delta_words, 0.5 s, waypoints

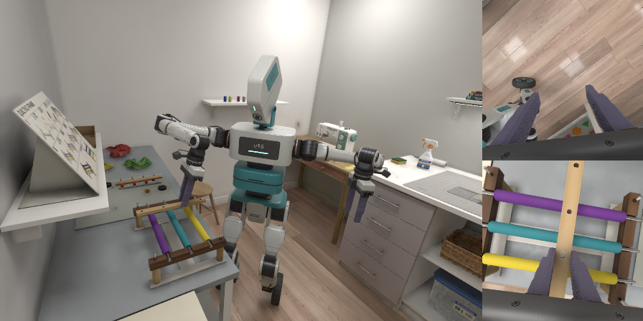R -203 524 873, -24 96 -15, -53 1 85, 25. L 507 535 881, 0 100 0, 0 0 -100, 80. Base. Camera 709, 2 35 94, 100 -7 0

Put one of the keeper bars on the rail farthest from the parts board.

R right 87 down 23 near 92 tipaway 1 cw 1 tipright 1 close 10 L right 0 tipaway 0 B500500500
